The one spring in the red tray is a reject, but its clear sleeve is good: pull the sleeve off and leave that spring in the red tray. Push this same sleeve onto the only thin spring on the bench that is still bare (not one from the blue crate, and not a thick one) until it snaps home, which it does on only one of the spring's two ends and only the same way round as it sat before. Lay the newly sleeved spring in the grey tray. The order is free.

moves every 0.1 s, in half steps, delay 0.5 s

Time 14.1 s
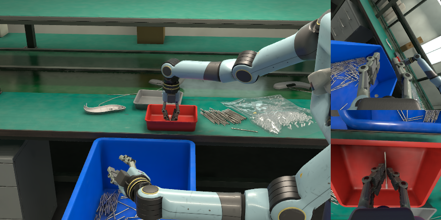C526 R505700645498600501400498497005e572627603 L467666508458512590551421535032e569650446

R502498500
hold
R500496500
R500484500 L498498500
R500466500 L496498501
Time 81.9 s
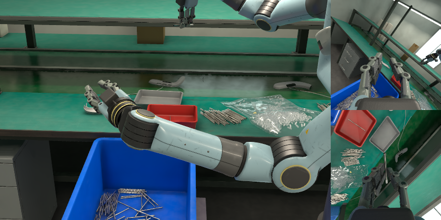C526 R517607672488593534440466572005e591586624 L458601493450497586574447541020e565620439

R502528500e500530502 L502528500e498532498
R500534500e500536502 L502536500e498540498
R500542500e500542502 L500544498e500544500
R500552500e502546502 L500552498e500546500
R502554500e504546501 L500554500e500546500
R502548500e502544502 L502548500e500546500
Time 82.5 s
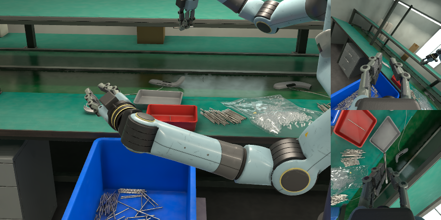C526 R517610672488593534440466572005e591588624 L458604494450498586574447542020e564621439

R502540500e500542502 L502542500e498544500
R500540500e500542502 L502542500e498544500
R500540500e500540502 L500540500e498544500
R500542500e500542502 L500542500e498544500
R502540498e501542504 L500540500e498544500
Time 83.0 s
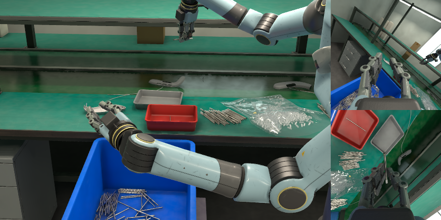C526 R517624672488593534440466572005e592601624 L458617494450497586574447541020e565635439

R502540498e501542504 L502540500e498546500
R502542500e501542504 L502542500e498546500
R500542500e498542502 L502542500e498546500
R500540500e498542502 L500540500e498546500
R502542500e501542504 L500542500e498546500
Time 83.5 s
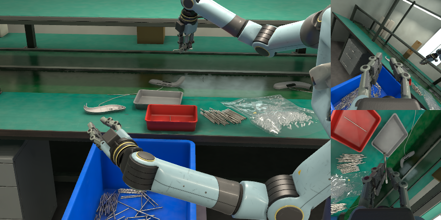C526 R517635672488593534440466572005e592612625 L458629494450498586574447542020e565646439

R502544500e503542503 L500546498e498546500
R500542500e501542504 L502542500e498546500
R500542500e501542504 L502540500e498546500
R502542500e501540504 L502542500e498546500
R502542500e503540505 L500542500e498546500
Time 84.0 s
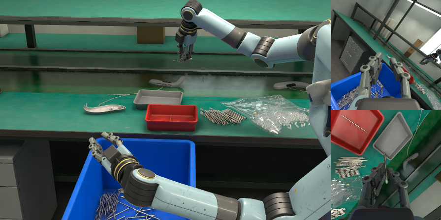C526 R517644672488593534440466572005e592621626 L458638494450498586574447541020e564656439

R502540500e501540506 L500540498e498546500
R500540500e501540506 L500540500e498548500
R500542500e501540506 L502542500e498548500
R500540500e501540506 L502542500e498548500
R502540500e503538505 L500540500e498548500
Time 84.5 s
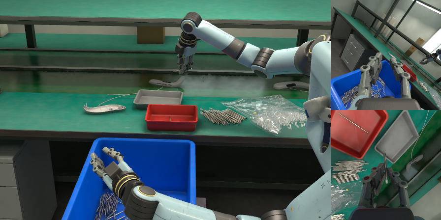C526 R517656672488593534440466572005e593631627 L458650494450498586574447541020e564668439

R502536500e504536507 L500536500e496546501
R502530500e502534508 L500528500e494546501
R500520498e499526506 L502518500e496536499
Re499514504 Le498518500
hold
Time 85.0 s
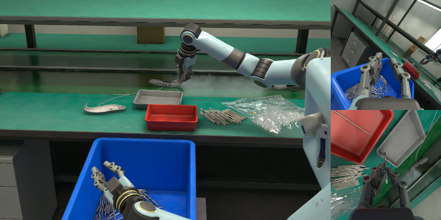C526 R517668672488593534440466572005e594644629 L458662493450498586574447542020e564683439

hold
hold
hold
hold
R502500500
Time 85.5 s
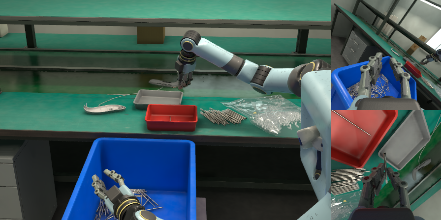C526 R517672672488593534440466572005e594649630 L458665494450497586574447542020e563690439

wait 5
R495506507
R487514517
R474528530
R464538541
R457544546500500502500
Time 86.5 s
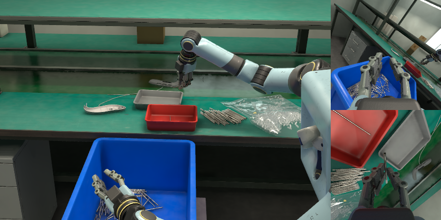C526 R517672672488593534440466572005e594649630 L458666494450498586574447541020e563690439

R456546551
R458546550
R461548545
R468552534
R477554524
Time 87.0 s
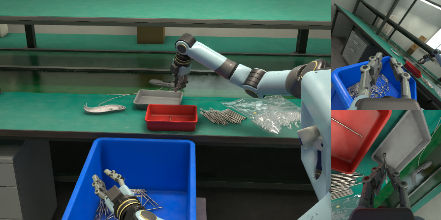C526 R510680680488594533440467572005e583651625 L458666494449498586574447542020e563690439

R487548515
R493536508
R499524504
R500518502500500500500
R500510500
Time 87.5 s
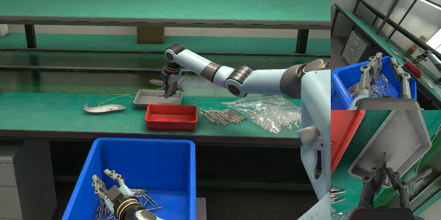C526 R502692690488594533440466572005e569646619 L458666494449498586574447542020e563690439

R500506498
hold
hold
hold
R500500500500500500510
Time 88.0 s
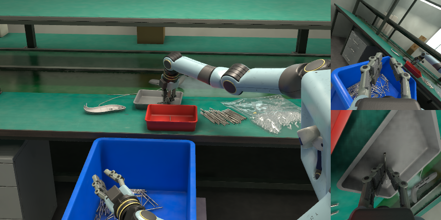C526 R501700691488593534440466572005e565643617 L458666494450498586574447542020e563690439

hold
hold
hold
hold
hold
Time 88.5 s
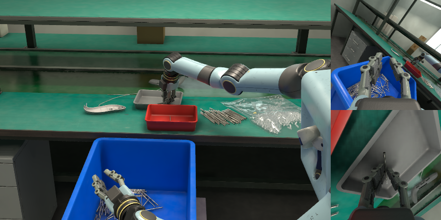C526 R501700691488593534440466572005e565643616 L458666494450497586574447541020e563690439

R502500500
R502494498
R503486495
R506468489
R511450483
R517424476
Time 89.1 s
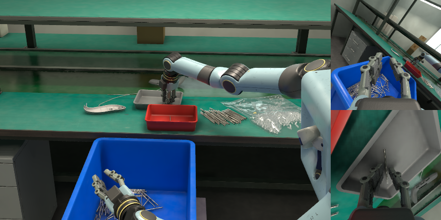C526 R501700691488593534440466572015e564643616 L458666494450497586574447541020e563690439

R522406469
R525398466
R524404468
R519426475
R513450483
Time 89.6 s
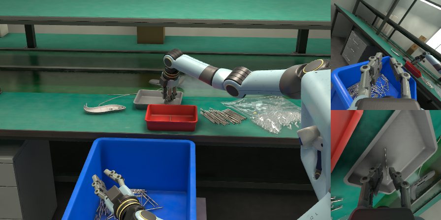C526 R502693689488593534440466572016e571648619 L458666494450498586574447541020e563690439

R507474492
hold
hold
hold
hold
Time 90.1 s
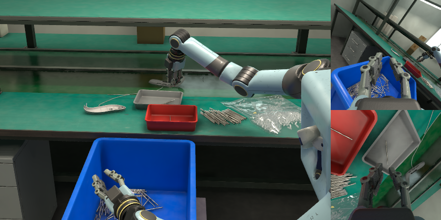C526 R507672681488593535440465572016e577648623 L458666494450497586574447541020e563690439

hold
hold
hold
hold
hold
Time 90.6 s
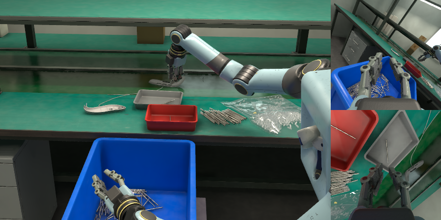C526 R507669681488593534440466572016e577647623 L458666494450498586574447541020e563690439

hold
hold
hold
hold
hold
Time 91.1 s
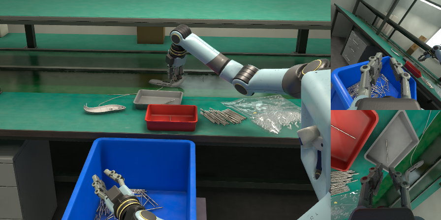C526 R507669681488593534440466572016e577647623 L458666494450498586574447541020e563690439

done
